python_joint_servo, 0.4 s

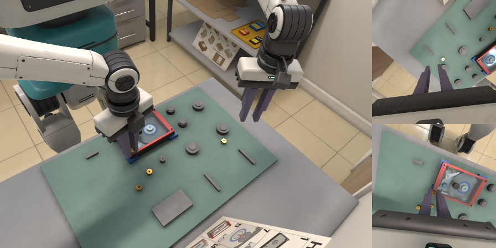R joints 108 15 -119 99 -76 64 67, 428 -47 53, 0 0 -100, -16 99 0, 13. L joints 98 31 -97 67 98 -90 -3, 578 222 136, 0 0 -100, -63 -78 0, 24. Torso joints 349. Base. Camera 767 -222 634, -42 46 -78, 66 75 9
right.servo_j([1.884, 0.270, -2.080, 1.733, -1.318, 1.120, 1.171])
right.gripper.move(0.013)
left.servo_j([1.717, 0.537, -1.694, 1.172, 1.708, -1.576, -0.052])
left.gripper.move(0.024)
torso.move(0.349)
base.move(0.000, 0.000, 0.000)

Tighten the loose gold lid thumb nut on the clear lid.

right.servo_j([1.883, 0.270, -2.080, 1.727, -1.308, 1.121, 1.214])
right.gripper.move(0.023)
